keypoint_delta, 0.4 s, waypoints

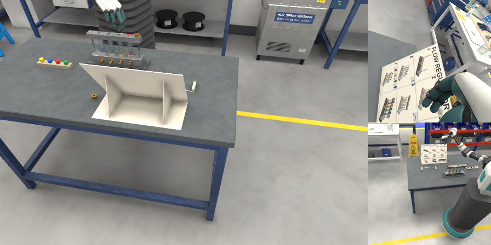R -269 454 997, 0 100 0, 76 0 -65, 31, tips 15 23 125, 24 69 125, 6 70 125, -10 40 66, -22 39 59. Base. Camera 1663, 1 71 70, 100 -1 0

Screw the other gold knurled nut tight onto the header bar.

R406513446518499518483499482i500500500m500500500r500500500l500500500 B500500500
